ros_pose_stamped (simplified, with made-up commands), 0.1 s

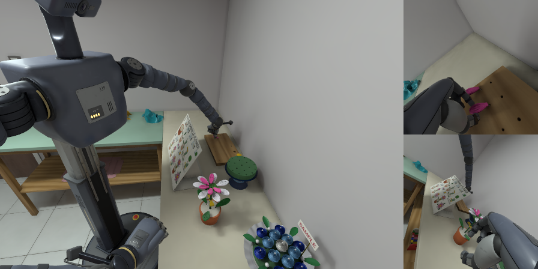R 441 -181 251, 0 42 -91, 0 91 42, 18, tips 15 24 124, 15 70 125, 6 44 74, -10 40 66, -22 39 59. L 336 726 53, 0 7 -100, 54 -84 -6, 7, tips 15 -31 124, 15 -60 125, 6 -44 72, -10 -41 64, -22 -39 58. Base. Camera 664 -408 802, -30 79 -53, 92 38 5
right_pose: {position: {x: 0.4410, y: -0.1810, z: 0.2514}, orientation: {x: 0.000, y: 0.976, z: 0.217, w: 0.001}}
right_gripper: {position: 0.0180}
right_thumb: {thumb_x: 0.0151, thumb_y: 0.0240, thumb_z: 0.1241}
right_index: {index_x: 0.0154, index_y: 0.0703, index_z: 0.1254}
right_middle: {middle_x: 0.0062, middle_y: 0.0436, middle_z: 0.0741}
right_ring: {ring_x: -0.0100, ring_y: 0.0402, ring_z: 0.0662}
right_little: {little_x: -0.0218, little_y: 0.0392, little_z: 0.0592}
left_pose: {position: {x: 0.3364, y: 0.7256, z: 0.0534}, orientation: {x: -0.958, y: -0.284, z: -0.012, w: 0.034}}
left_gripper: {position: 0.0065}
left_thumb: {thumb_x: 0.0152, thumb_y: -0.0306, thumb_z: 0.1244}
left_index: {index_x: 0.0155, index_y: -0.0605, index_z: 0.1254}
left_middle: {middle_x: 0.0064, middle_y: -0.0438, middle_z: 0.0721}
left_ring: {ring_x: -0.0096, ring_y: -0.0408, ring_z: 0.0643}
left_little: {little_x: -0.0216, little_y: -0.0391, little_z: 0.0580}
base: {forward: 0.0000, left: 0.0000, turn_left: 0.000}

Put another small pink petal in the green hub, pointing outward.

right_pose: {position: {x: 0.4412, y: -0.1812, z: 0.2513}, orientation: {x: 0.000, y: 0.976, z: 0.217, w: 0.001}}
right_gripper: {position: 0.0175}
right_thumb: {thumb_x: 0.0152, thumb_y: 0.0240, thumb_z: 0.1241}
right_index: {index_x: 0.0153, index_y: 0.0702, index_z: 0.1254}
right_middle: {middle_x: 0.0061, middle_y: 0.0436, middle_z: 0.0743}
right_ring: {ring_x: -0.0102, ring_y: 0.0404, ring_z: 0.0655}
right_little: {little_x: -0.0216, little_y: 0.0391, little_z: 0.0592}
left_pose: {position: {x: 0.3362, y: 0.7255, z: 0.0534}, orientation: {x: -0.958, y: -0.284, z: -0.012, w: 0.034}}
left_gripper: {position: 0.0024}
left_thumb: {thumb_x: 0.0152, thumb_y: -0.0343, thumb_z: 0.1245}
left_index: {index_x: 0.0157, index_y: -0.0584, index_z: 0.1246}
left_middle: {middle_x: 0.0064, middle_y: -0.0436, middle_z: 0.0718}
left_ring: {ring_x: -0.0096, ring_y: -0.0409, ring_z: 0.0642}
left_little: {little_x: -0.0214, little_y: -0.0391, little_z: 0.0578}
base: {forward: -0.0001, left: 0.0000, turn_left: 0.000}
